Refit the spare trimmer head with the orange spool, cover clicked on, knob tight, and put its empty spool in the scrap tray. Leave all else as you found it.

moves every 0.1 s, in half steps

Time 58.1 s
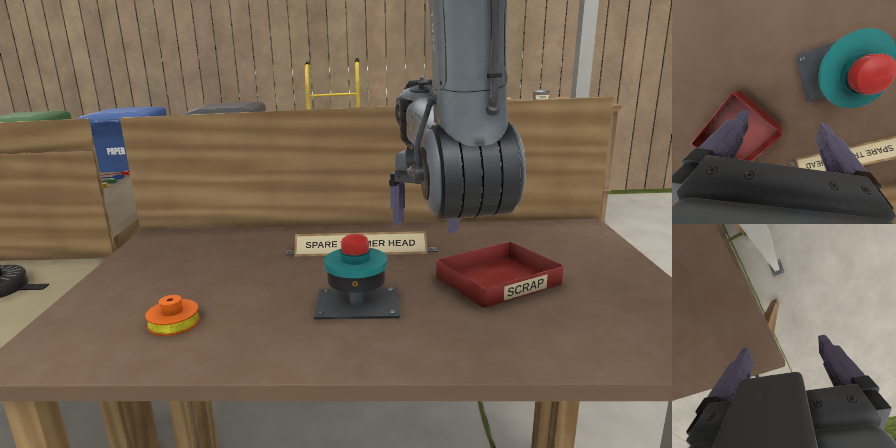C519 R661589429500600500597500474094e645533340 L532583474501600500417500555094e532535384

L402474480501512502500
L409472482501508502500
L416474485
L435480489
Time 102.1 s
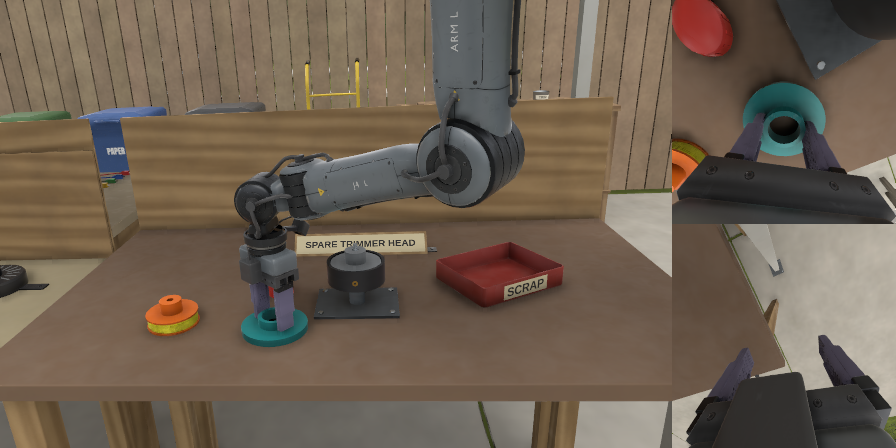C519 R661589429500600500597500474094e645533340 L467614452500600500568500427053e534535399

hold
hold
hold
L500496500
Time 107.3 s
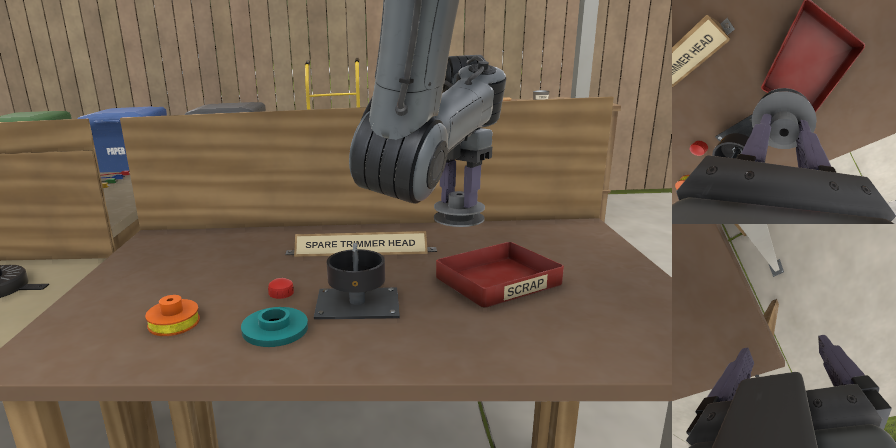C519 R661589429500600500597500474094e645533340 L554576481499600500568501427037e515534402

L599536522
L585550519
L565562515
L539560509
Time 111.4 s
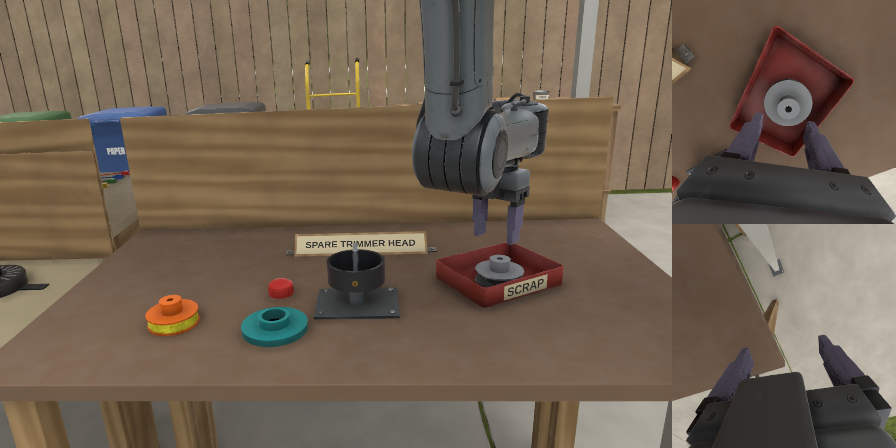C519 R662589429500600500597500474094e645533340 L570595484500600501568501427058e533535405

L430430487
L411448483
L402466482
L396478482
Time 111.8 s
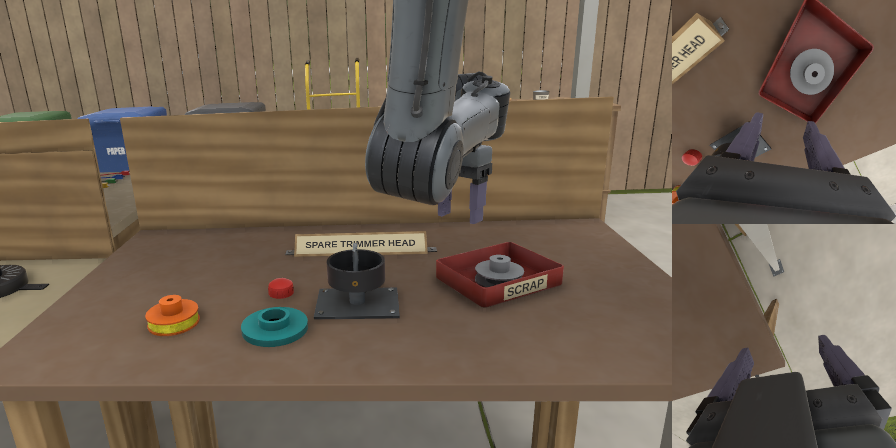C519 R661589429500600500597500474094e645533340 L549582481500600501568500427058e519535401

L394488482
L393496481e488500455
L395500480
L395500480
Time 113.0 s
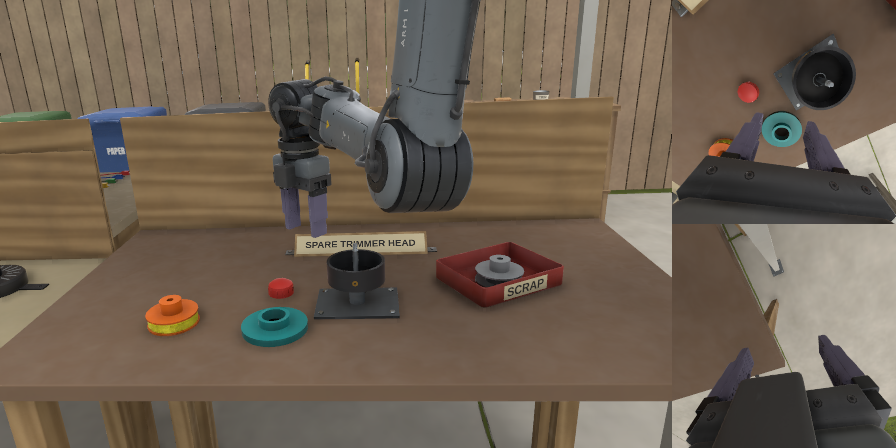C519 R661589429500600500597500474094e645533340 L479581469501600500568500427058e518535390

L394500482
L394500482
L396500482
L395500480
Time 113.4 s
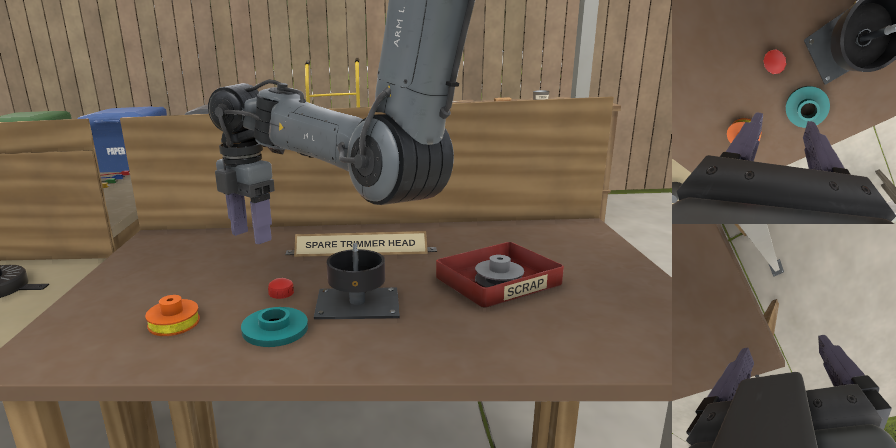C519 R661589429500600500597500474094e645533340 L456581466501600500568500427058e514535398

L395504480
L396510482
L398518483
L402528482
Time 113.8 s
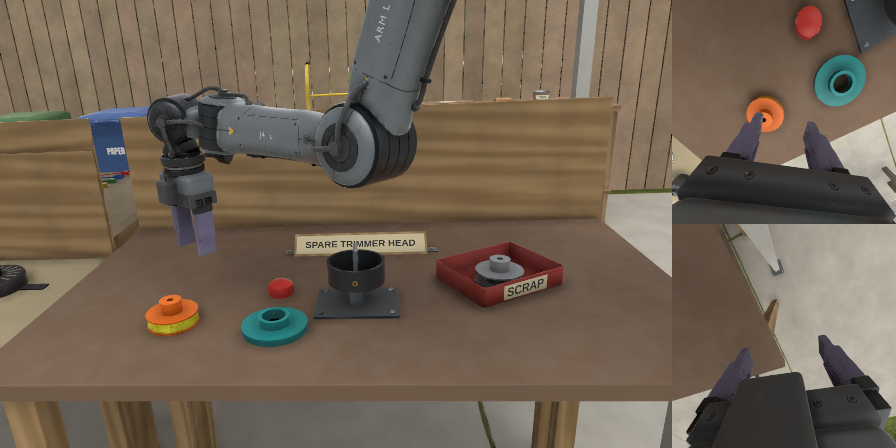C519 R661589429500600500597500474094e645533340 L433584462501600500568500427058e506532408

L414538484
L435548489
L457550494499500503500
L479542495
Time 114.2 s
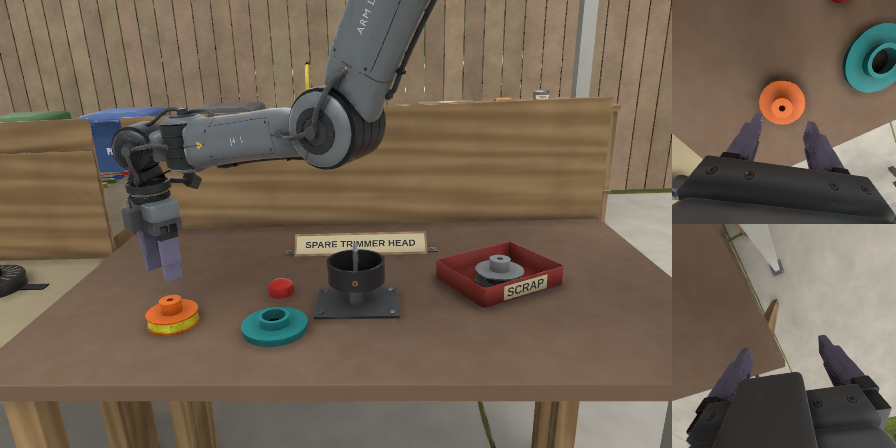C519 R661589429500600500597500474094e645533340 L420594460500600500568500427058e498527416

L490532497
L496522499
L498514501
L500506500
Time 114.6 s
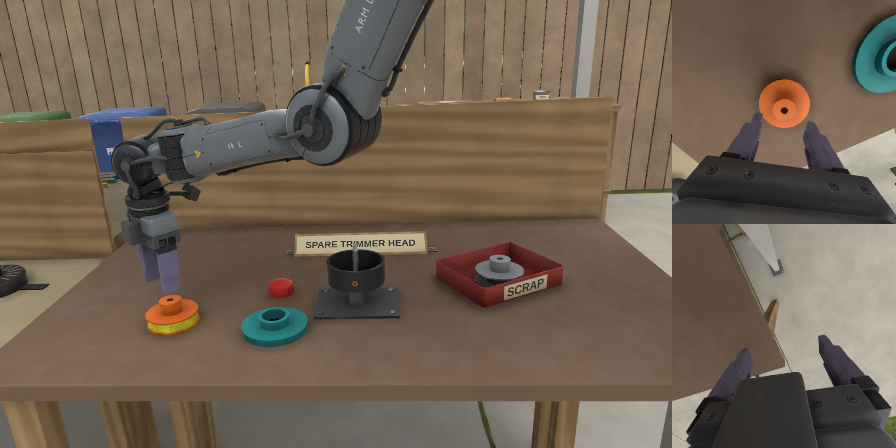C519 R661589429500600500597500474094e645533340 L420599460500600500568500427058e497526418

hold
hold
L506516504
L510534509
L510542509
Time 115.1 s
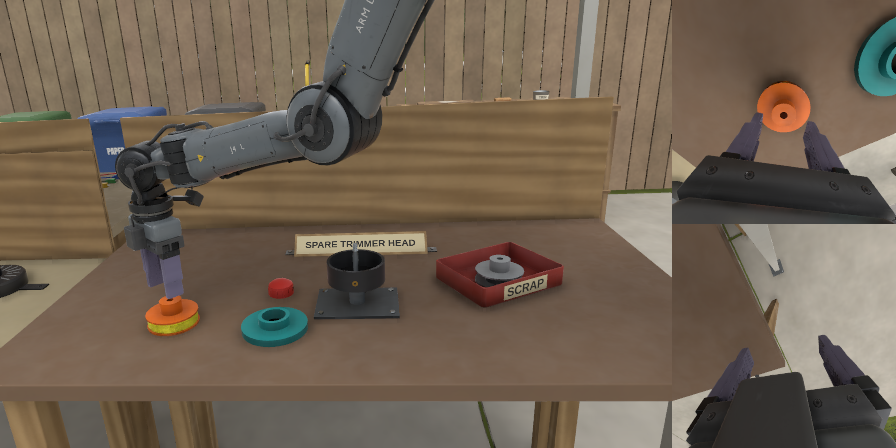C519 R661589429500600500597500474094e645533340 L421602461500600500568500427058e497526419

L504540505
L501532502
L498524501
L498516501
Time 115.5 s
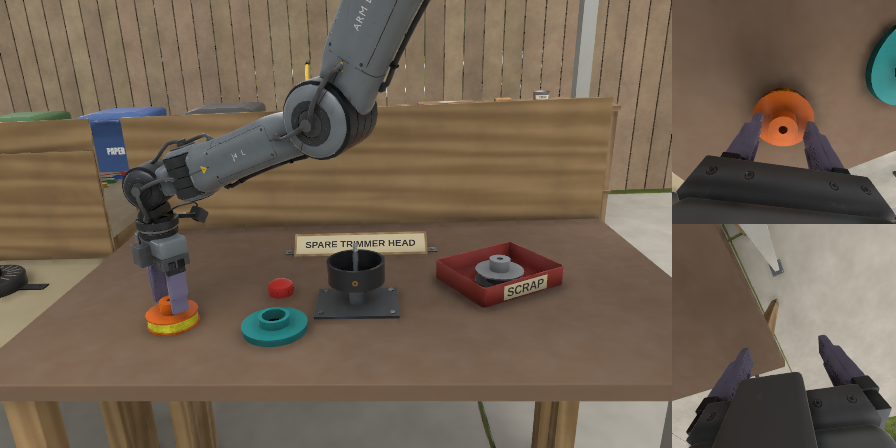C519 R661589429500600500597500474094e645533340 L421610462500600500568500427058e495524421

L500510500
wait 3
L500500500500500500460
L500500500500500500460
L500500500500500500460
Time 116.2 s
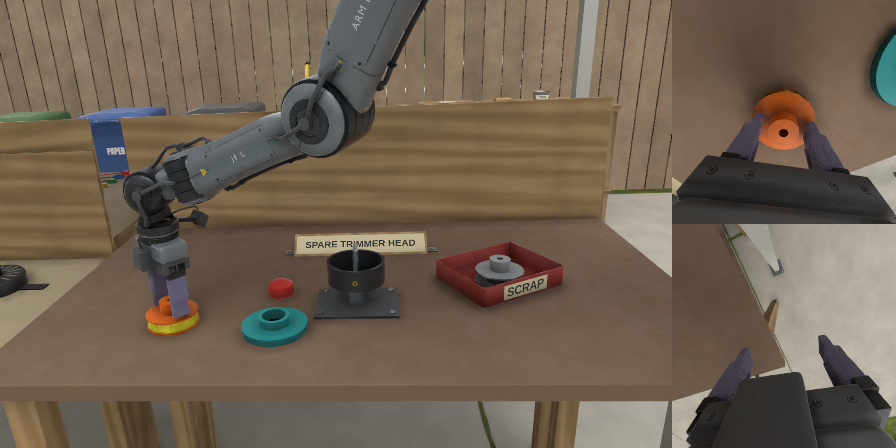C519 R661589429500600500597500474094e645533340 L421611462500600500568500427058e495524422

hold
hold
L500500500500500500460
L500500500500500500490
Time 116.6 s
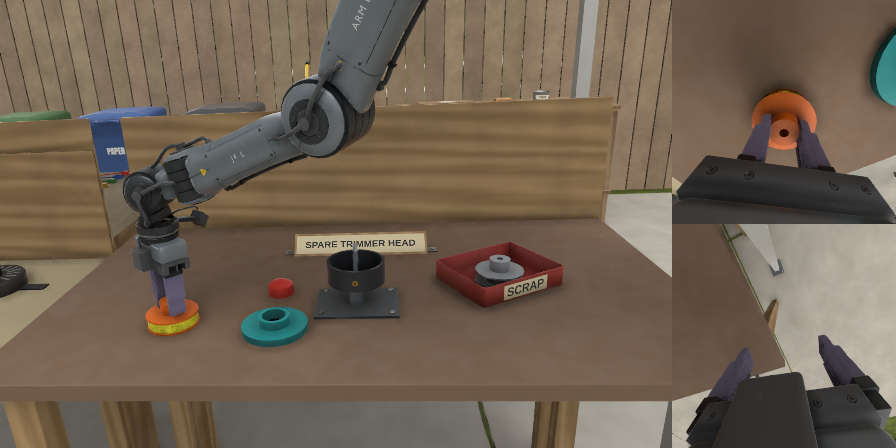C519 R661589429500600500597500474094e645533340 L421611462500600500568500427036e495524422

L500500500500500500490
L500488500500500500490
L502470499
L503444501
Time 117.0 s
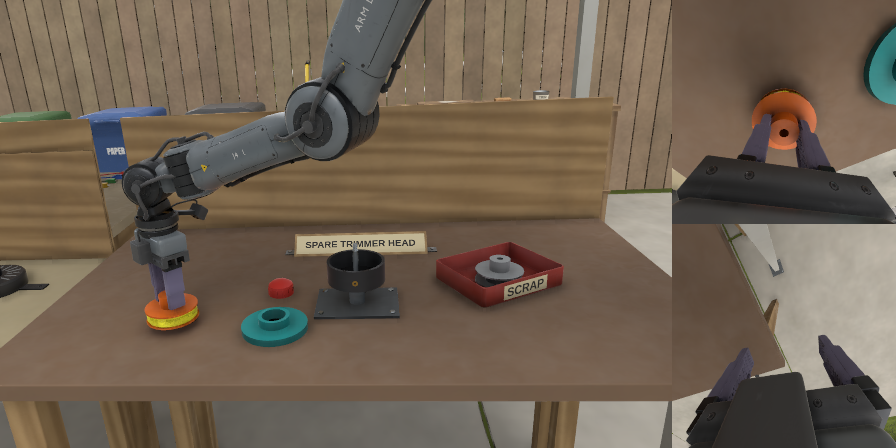C519 R661589429500600500597500474094e645533340 L421606462500600500568500427036e496525421

L509418501
L520402503
L538402506
L558414507
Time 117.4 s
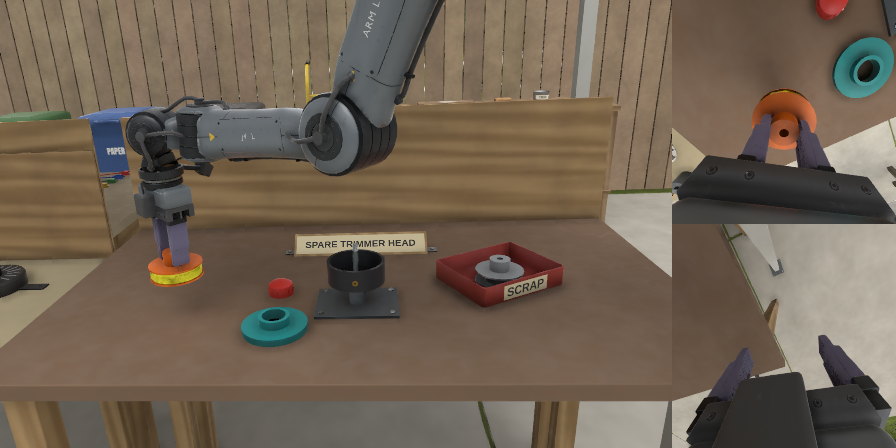C519 R661589429500600500597500474094e645533340 L427586462499600500568501427036e501529414

L577426509
L593444510e533518448
L602462513
L607478513
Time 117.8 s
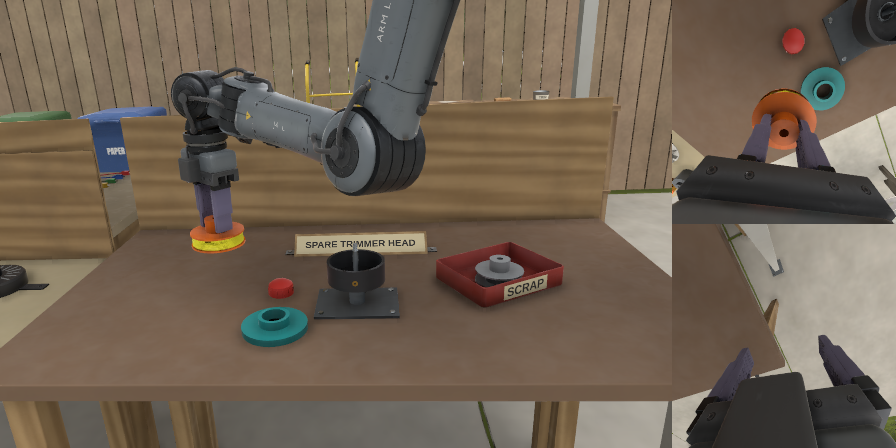C519 R661589429500600500597500474094e645533340 L448574464499600500568501427036e507533402

L607488513
L608496512
L609500514
L611502514
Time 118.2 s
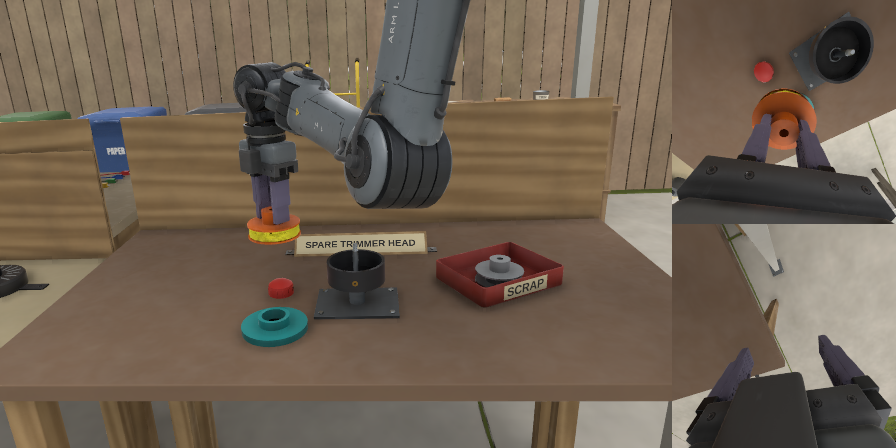C519 R661589429500600500597500474094e645533340 L472573467499600500568500427036e513534392

L608500512
L607500513
L602500513
L589506511
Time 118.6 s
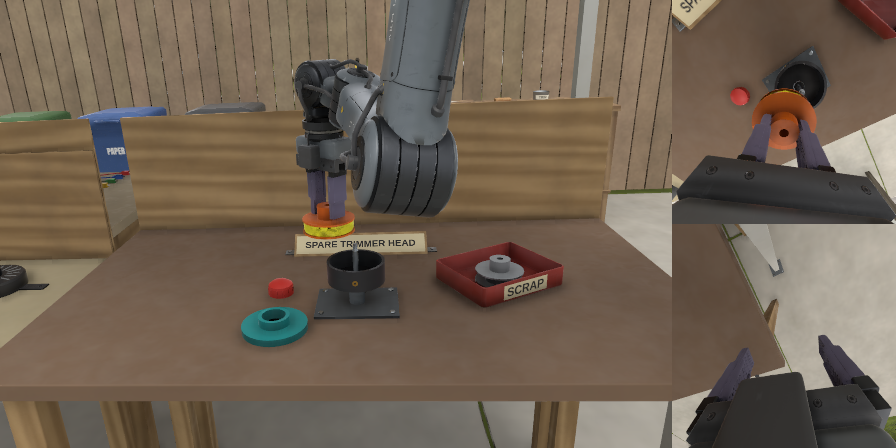C519 R661589429500600500597500474094e645533340 L495574469499600500568500427036e513534385

L568514508
L544520505
L522522503
L509520501
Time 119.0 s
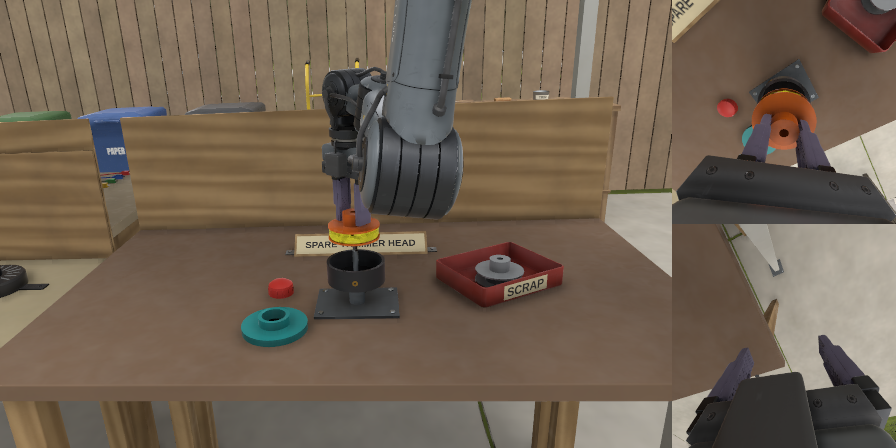C519 R661589429500600500597500474094e645533340 L503578470500600500568500427036e515534384

L503514501
L498508501
L498502501
hold
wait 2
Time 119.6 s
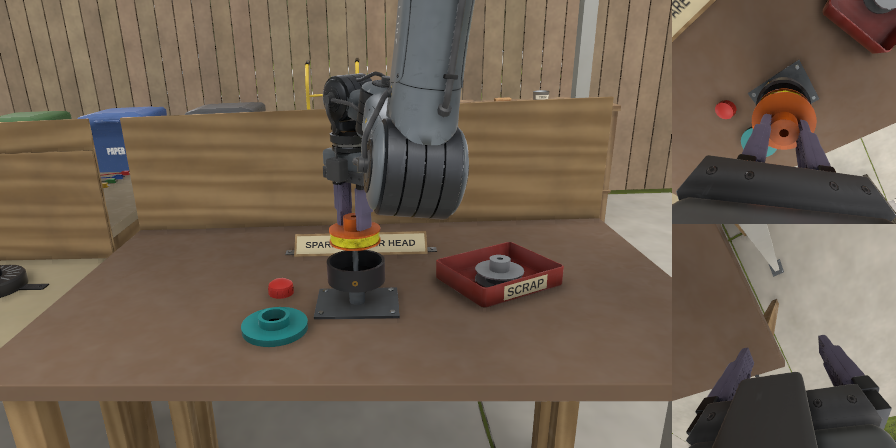C519 R661589429500600500597500474094e645533340 L503580470500600500568500427036e516534384

L499502503
L499506503
L501508502
L500510500
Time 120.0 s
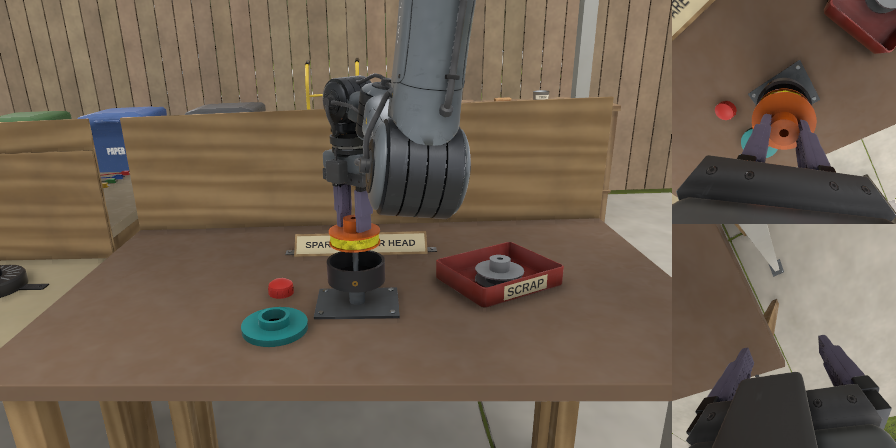C519 R661589429500600500597500474094e645533340 L503581470500600500568500427036e517535384

L500512500
L500512500
L500510500
L498508501
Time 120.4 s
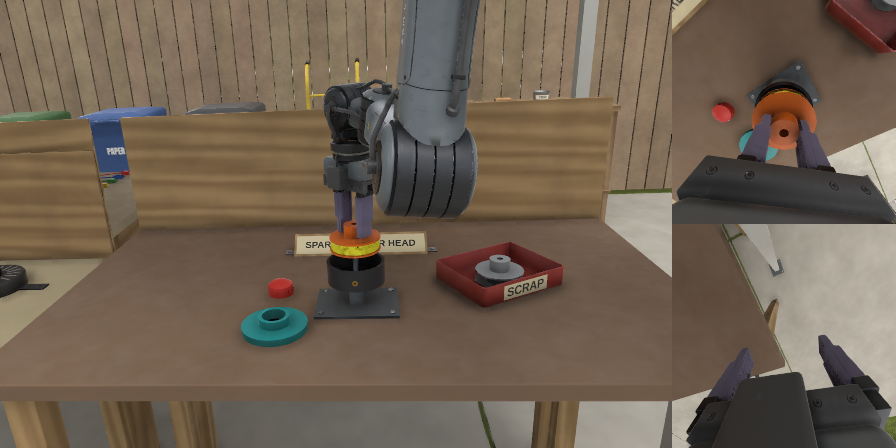C519 R661589429500600500597500474094e645533340 L503583470500600500568500427036e519535384

L498506501
L500508500
L500510500
L500510500
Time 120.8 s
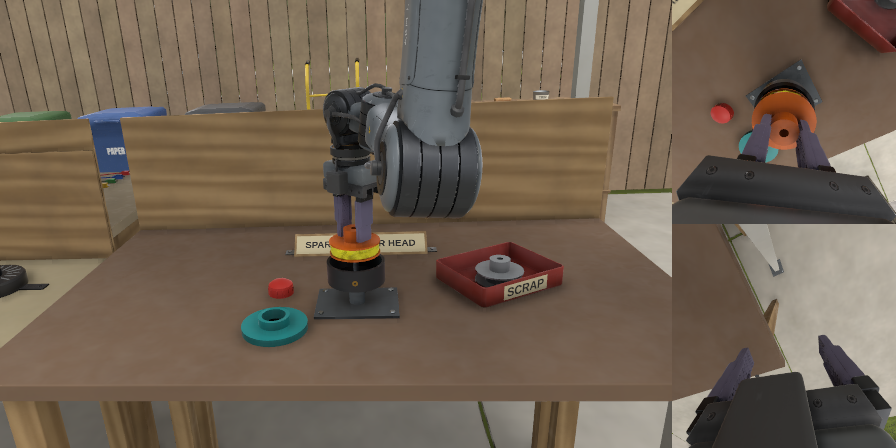C519 R661589429500600500597500474094e645533340 L503585470500600500568500427036e520535384

L500510500
L500510500
L500510500
L500510500
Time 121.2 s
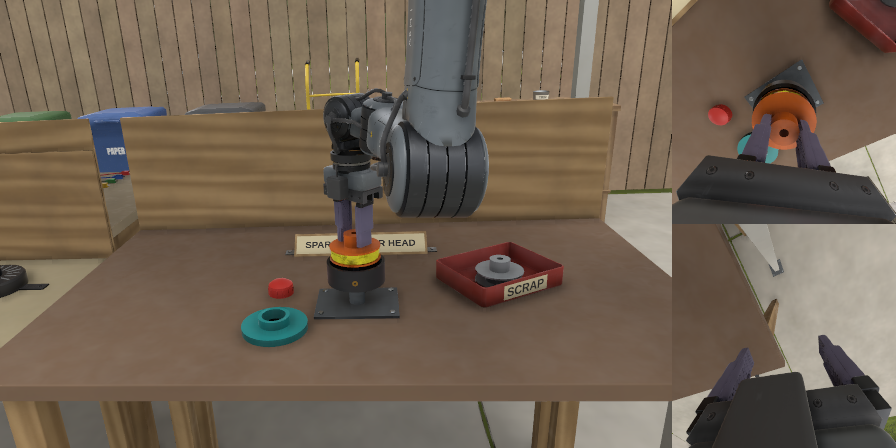C519 R661589429500600500597500474094e645533340 L503588470500600500568500427036e522535385

L500510500
L500510500
L500510500
L500510500
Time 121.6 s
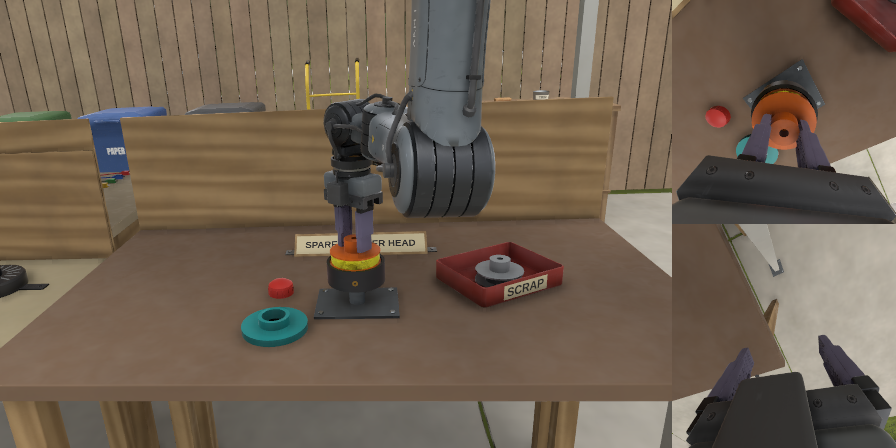C519 R661589429500600500597500474094e645533340 L503590470500600500568500427036e523535385

L500510500
L500510500
L500510500
L500510500
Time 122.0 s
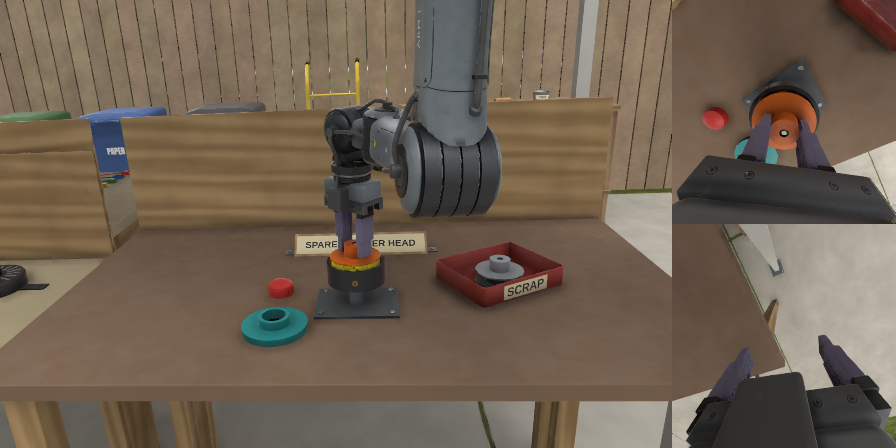C519 R661589429500600500597500474094e645533340 L503593470500600500568500427036e525535385

L500512500
L500512500
L500510500
L500508500
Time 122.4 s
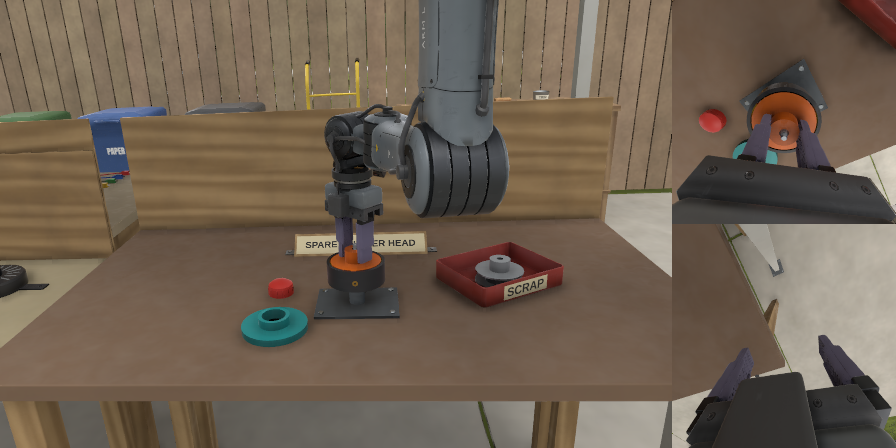C519 R661589429500600500597500474094e645533340 L503595470500600500568500427036e527535386

hold
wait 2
L499504498500500500537
hold
hold
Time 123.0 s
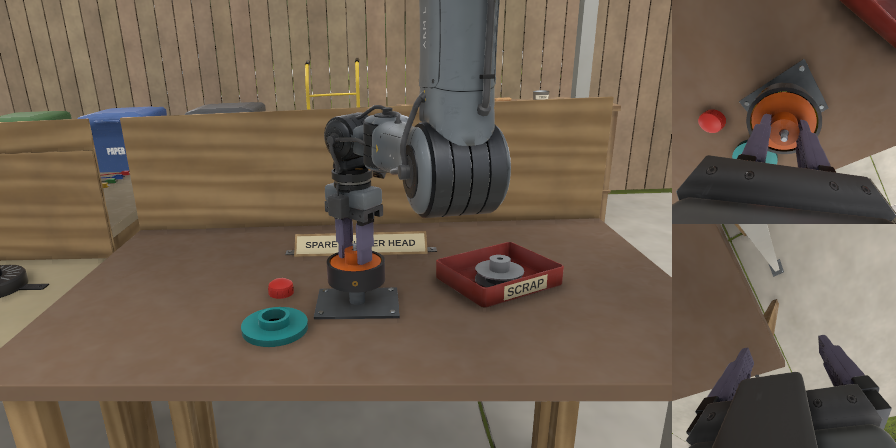C519 R661589429500600500597500474094e645533340 L503595470500600500568500427036e527535386

hold
hold
hold
hold
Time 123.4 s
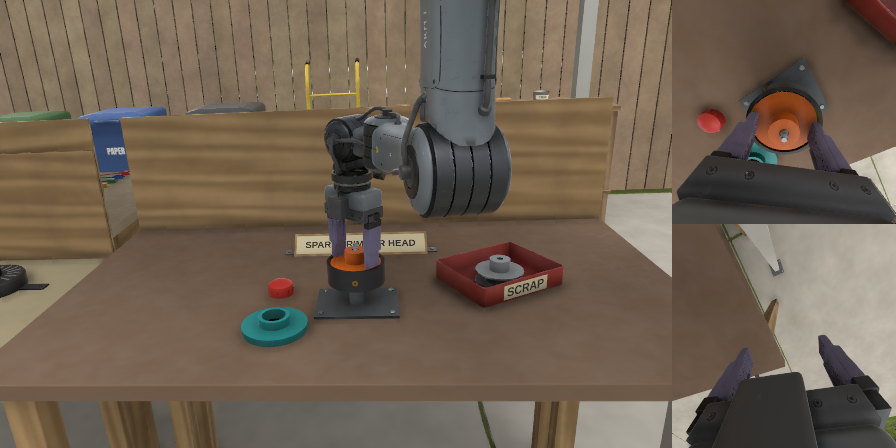C519 R661589429500600500597500474094e645533340 L503596470500600500568500427073e527535386

L502500499
L500488500
L500470500
L497452499
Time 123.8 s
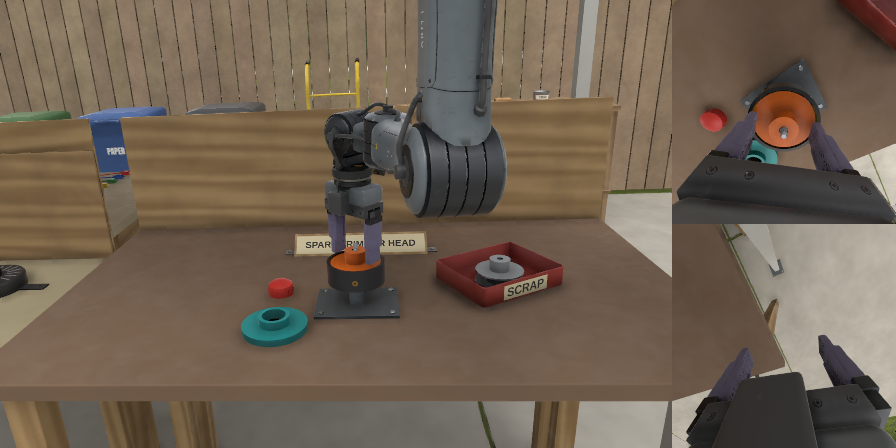C519 R662589429500600500597500474094e645533340 L503593470500600500568500427073e525535385

L493440498
L478446491
L456464477
L436480463
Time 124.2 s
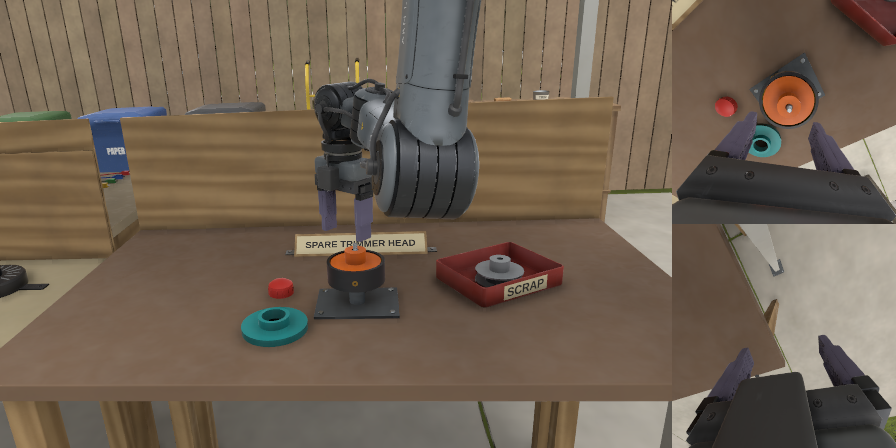C519 R661589429500600500597500474094e645533340 L498582468500600500568500427073e518535383

L418492455
L410502451
L409508452
L419524457
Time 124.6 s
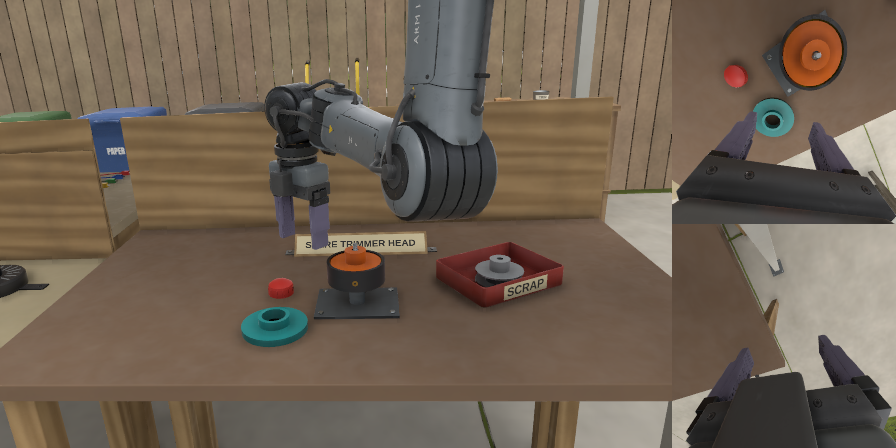C519 R661589429500600500597500474094e645533340 L479582458500600500568500427073e522535382

L434548464
L453564474
L471568485
L487560494
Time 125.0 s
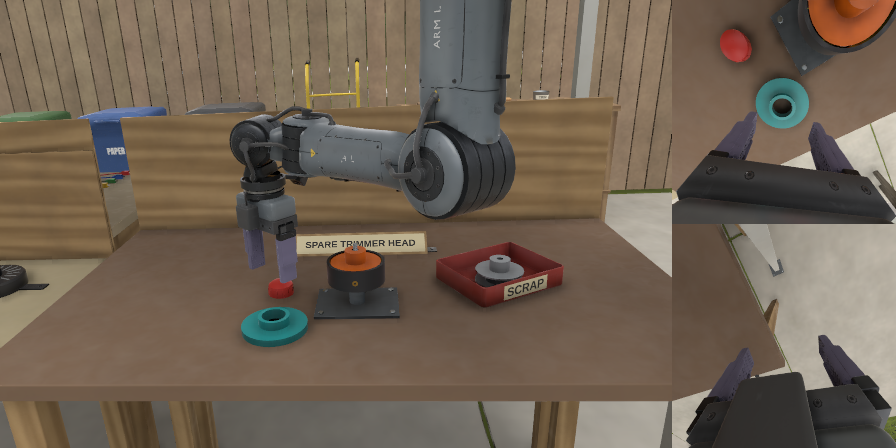C519 R661589429500600500597500474094e645533340 L468594452500600500568500427073e528536388

L495546498
L498530501
L498520501
L500512500
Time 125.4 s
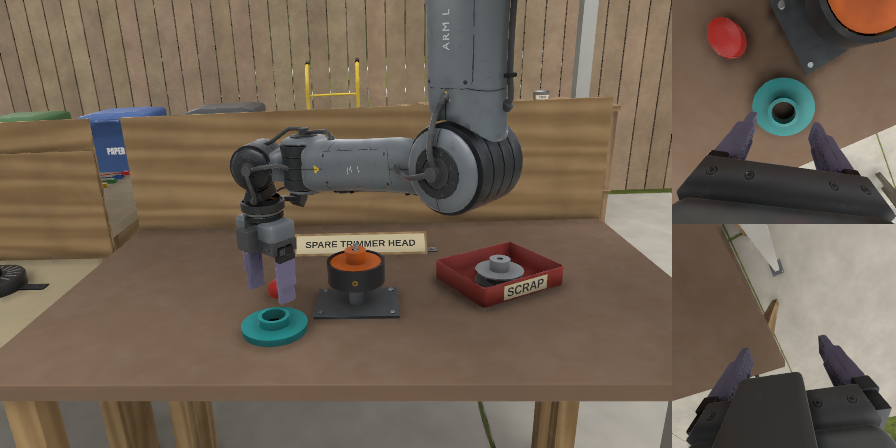C519 R661589429500600500597500474094e645533340 L467602452500600500568500427073e531536392

hold
hold
hold
L500518500
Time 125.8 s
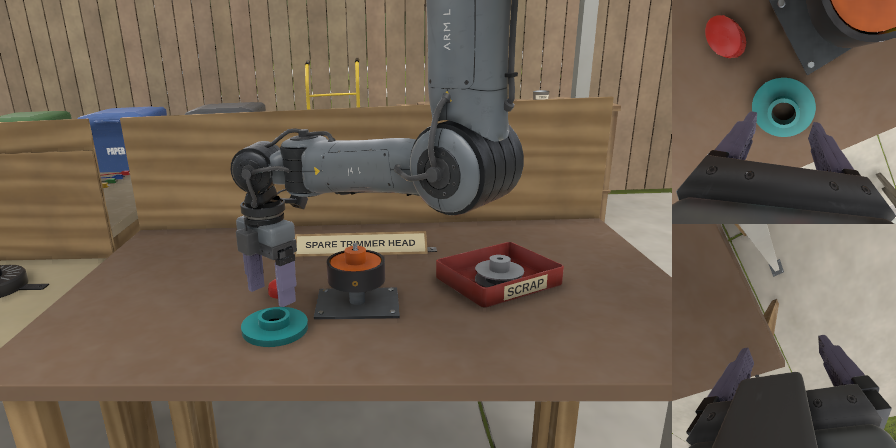C519 R661589429500600500597500474094e645533340 L467602452500600500568500427073e532536392

L500536500
L503542501
L501540502
L500532500
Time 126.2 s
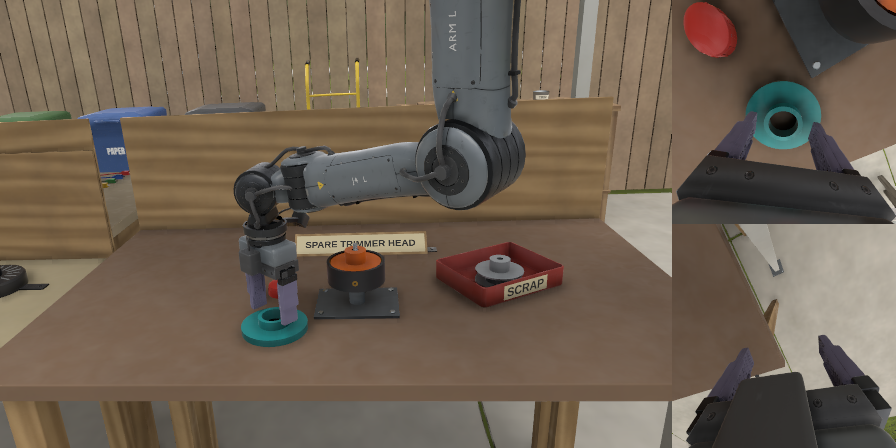C519 R661589429500600500597500474094e645533340 L467611452500600500568500427073e534536397

L500522500
L500514500
L498510501
hold
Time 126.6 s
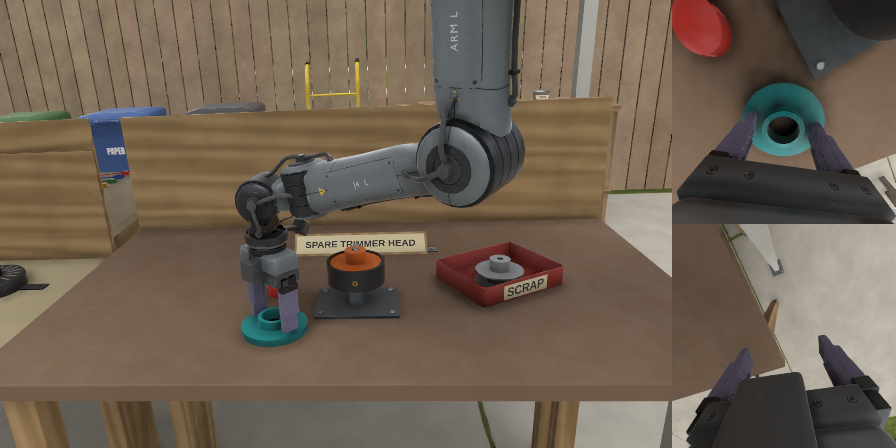C519 R661589429500600500597500474094e645533340 L467614452500600500568500427073e534535399

hold
hold
L500500500500500500460
L500500500500500500460
L500500500500500500460
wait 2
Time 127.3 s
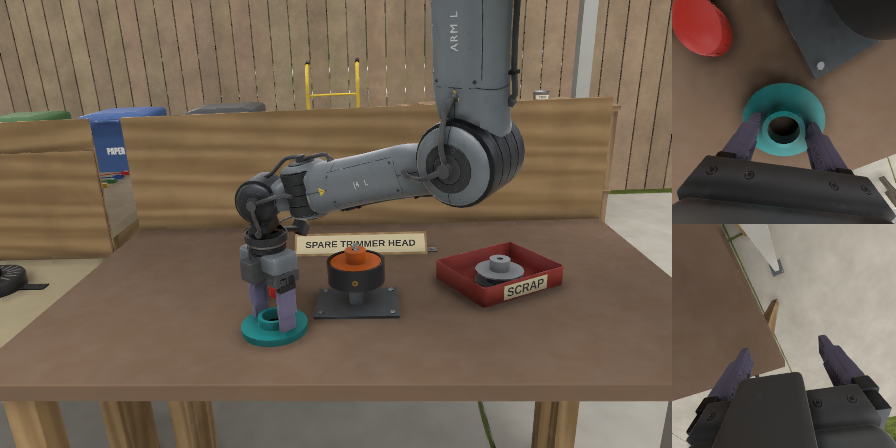C519 R661589429500600500597500474094e645533340 L467614452500600500568500427056e534535399

L500500500500500500460
L500500500500500500490
L500500500500500500490
L500490500500500500490
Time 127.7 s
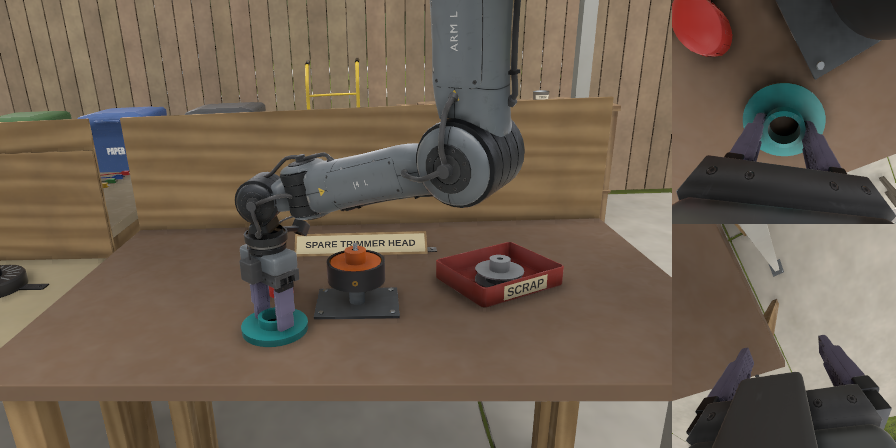C519 R661589429500600500597500474094e645533340 L467614452500600500568500427053e534535399

L500472500
L502450499
L503426501
L506410504
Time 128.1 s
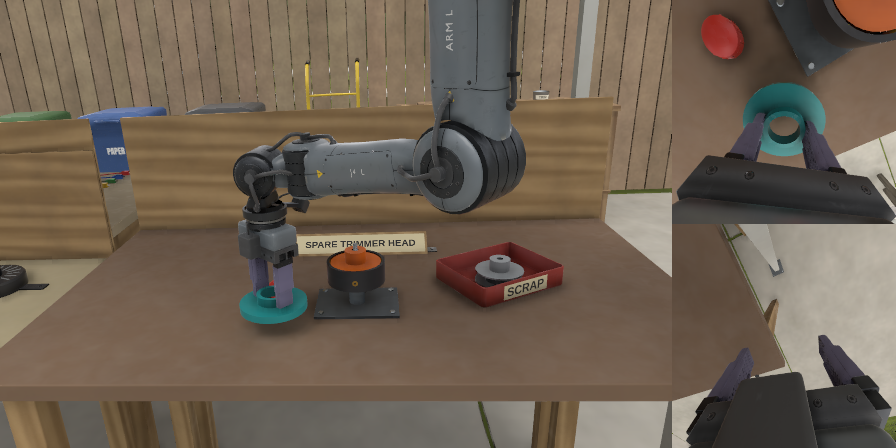C519 R662589429500600500597500474094e645533340 L468601452499600500568501427053e532536393

L512404509
L524408515e460496453
L539414520
L554434527
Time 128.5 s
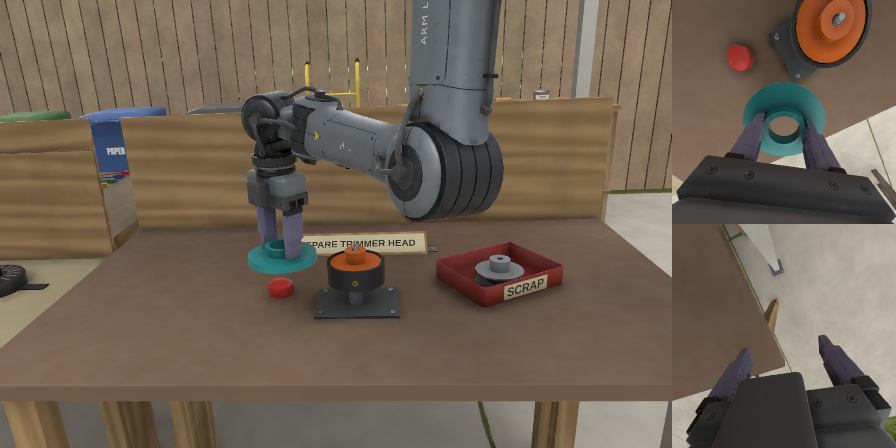C519 R661589429500600500597500474094e645533340 L474582455499600500568501427053e523535383

L568462535
L579484542
L584494546
L584502545
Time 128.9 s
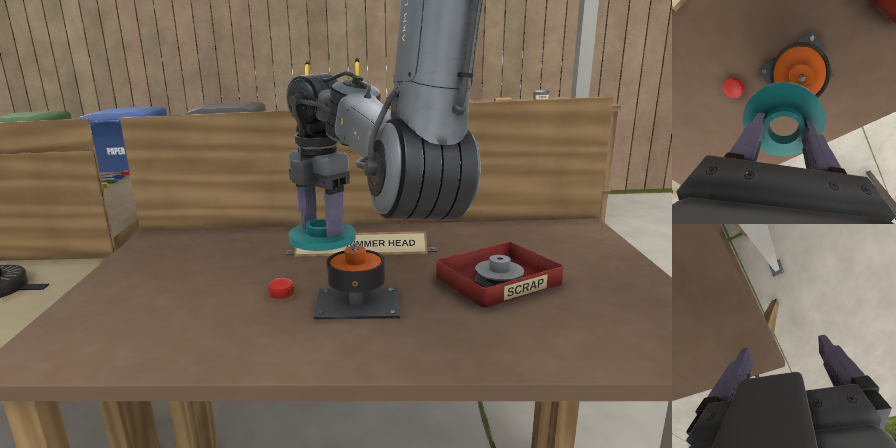C519 R661589429500600500597500474094e645533340 L492578464499600500568500427053e518534381

L576510541
L558520530
L536530519
L519532510
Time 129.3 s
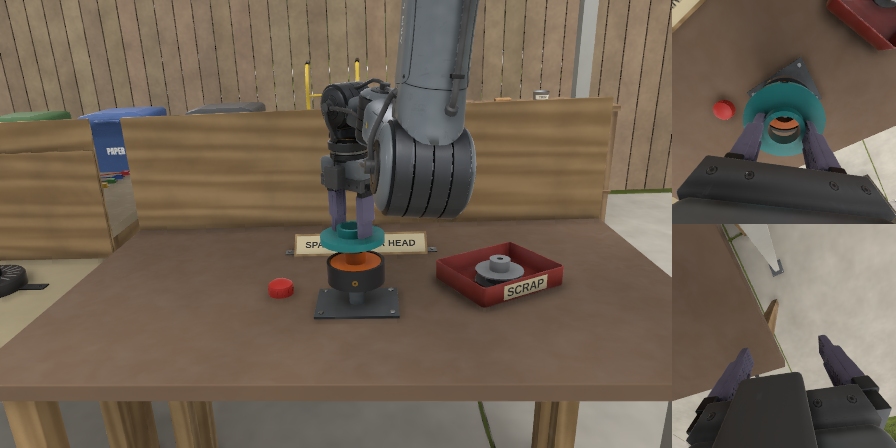C519 R661589429500600500597500474094e645533340 L503584469500600499568500427053e518535383

L508526506
L503518501
L500514500
hold
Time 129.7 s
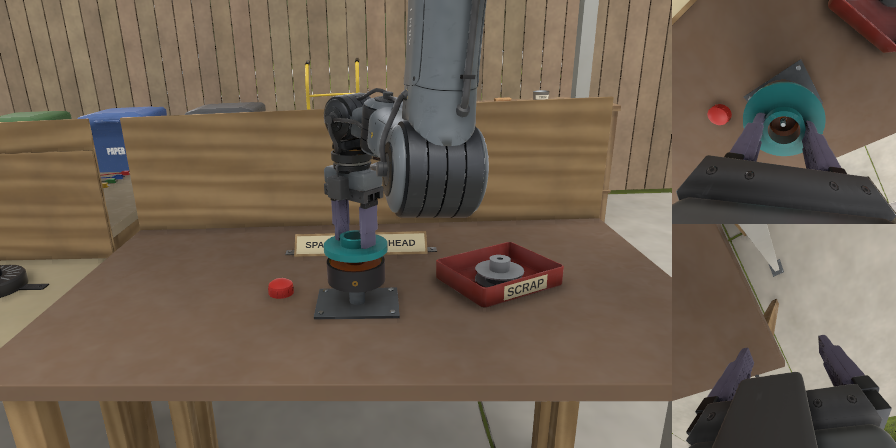C519 R661589429500600500597500474094e645533340 L504588470500600500568500427053e521535384

L498502501
hold
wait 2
L500502500
hold
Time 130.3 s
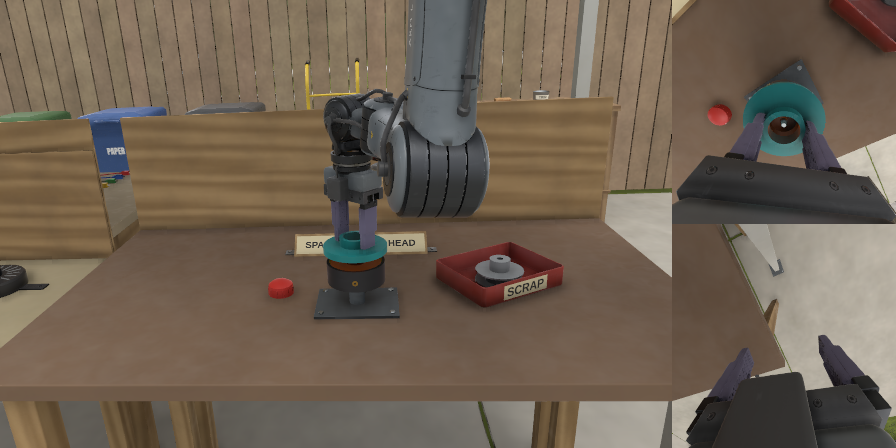C519 R661589429500600500597500474094e645533340 L503588470500600500568500427053e522535384

L500504500
L500508500
L500510500
L500508500
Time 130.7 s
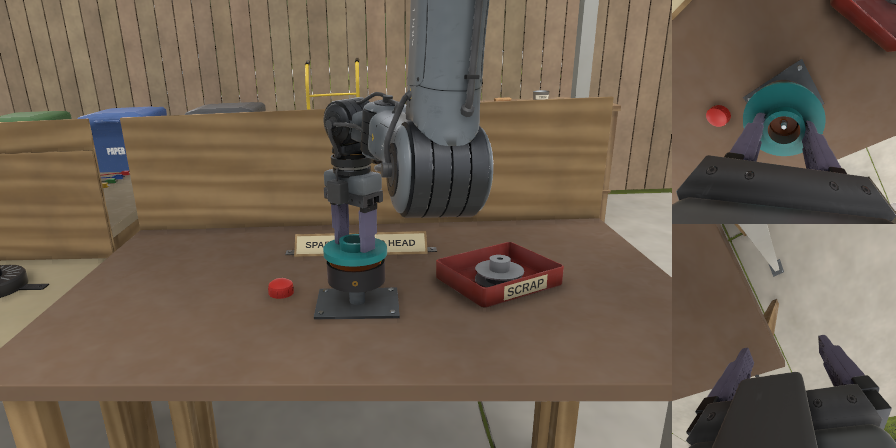C519 R661589429500600500597500474094e645533340 L503589470500600500568500427053e523535385

L500508500
L500506500
L500508500
L498510501
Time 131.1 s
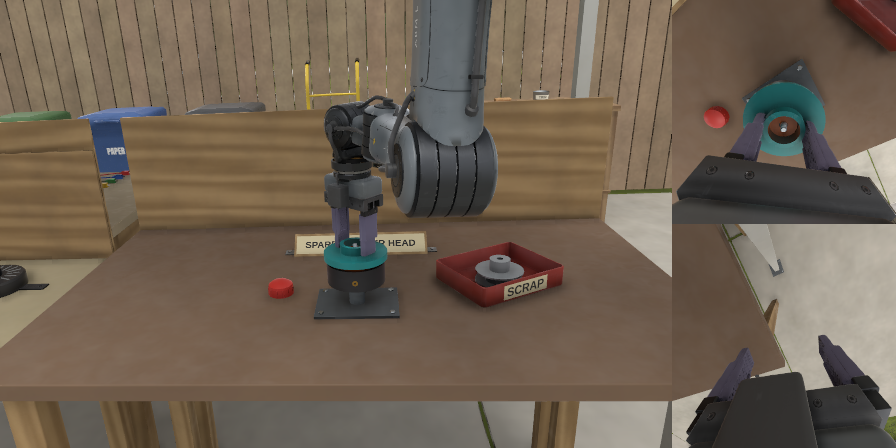C519 R661589429500600500597500474094e645533340 L503591470500600500568500427053e524535385

L498508501
L500506500
L500506500
L500508500
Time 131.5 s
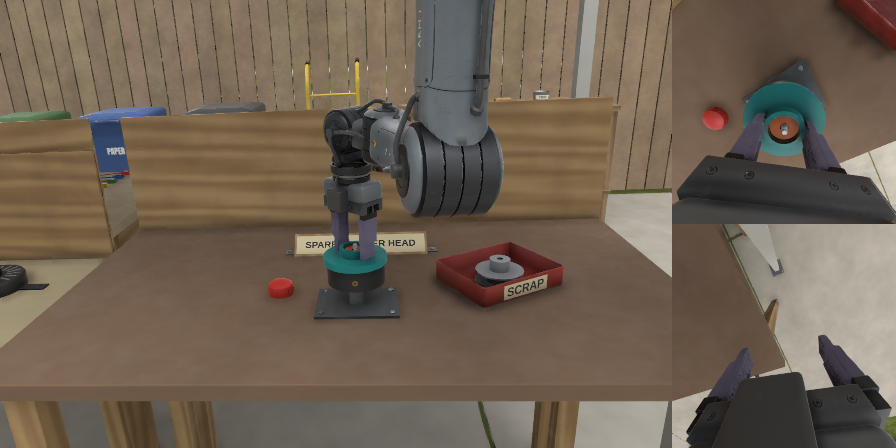C519 R661589429500600500597500474094e645533340 L503593470500600500568500427053e525535385

L502510499
L500510500
L500508500
L500504500
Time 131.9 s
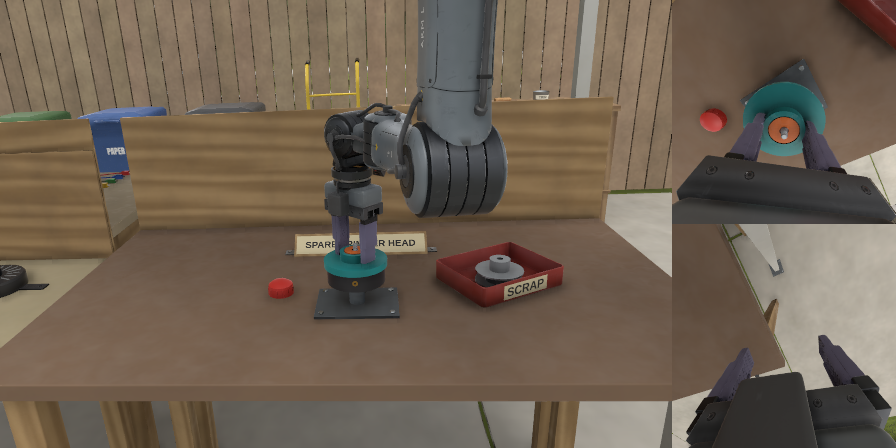C519 R661589429500600500597500474094e645533340 L503594470500600500568500427053e526535386

L500500500
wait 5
L499504498
L499508498
L501512497
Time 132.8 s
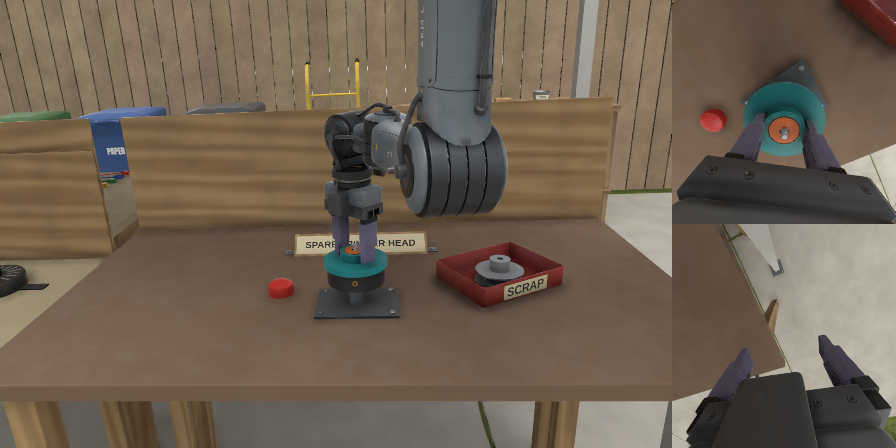C519 R661589429500600500597500474094e645533340 L503594470500600500568500427053e526535386

L501516497
L501520497
L501522497
hold
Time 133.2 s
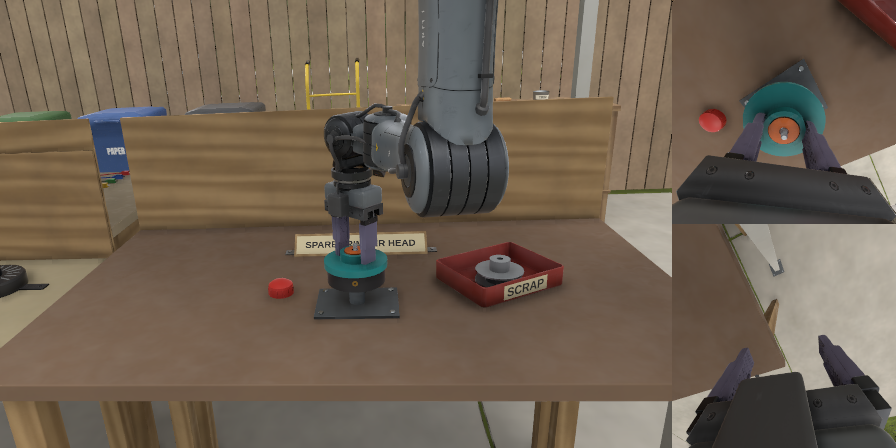C519 R661589429500600500597500474094e645533340 L503595470500600500568500427053e527535386

L499520498
L499516498
L499510498
L499506498
L499504498
L499502498
hold
hold
L499498498
L499496498
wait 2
L499500498500500500500
hold
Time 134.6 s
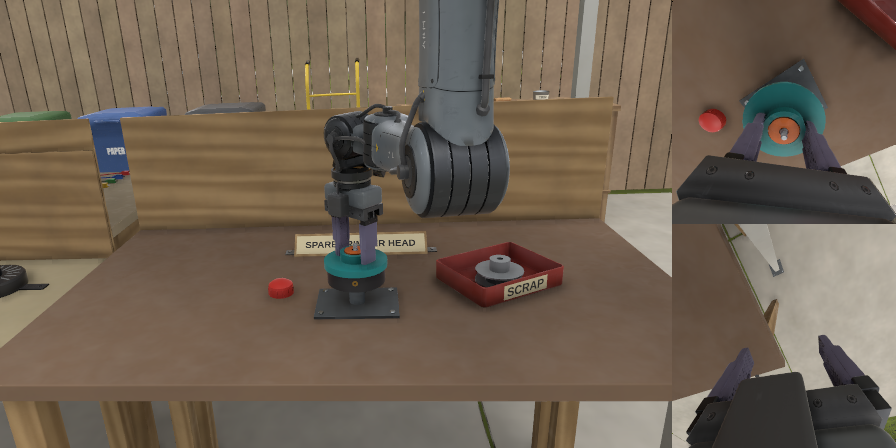C519 R661589429500600500597500474094e645533340 L503595470500600500568500427053e527535386

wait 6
L499500498500500500515
hold
hold
hold
L500500500
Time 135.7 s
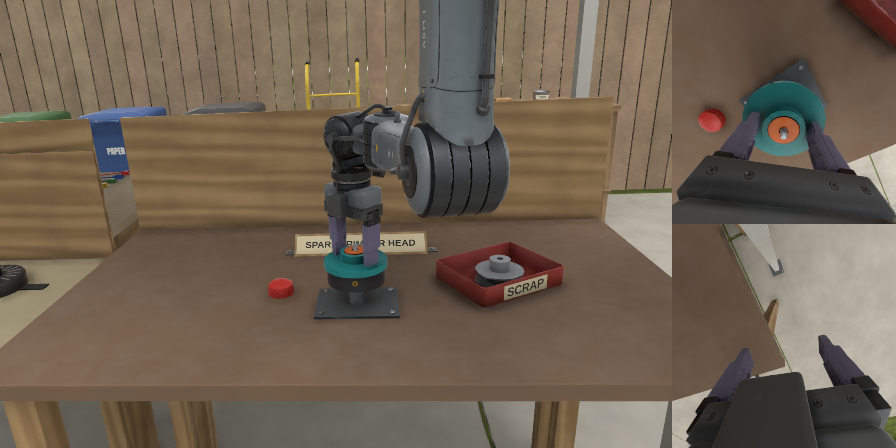C519 R661589429500600500597500474094e645533340 L503595470500600500568500427068e527535386

hold
L501494502500496500500
L500476500500484500500
L497456499500474500500
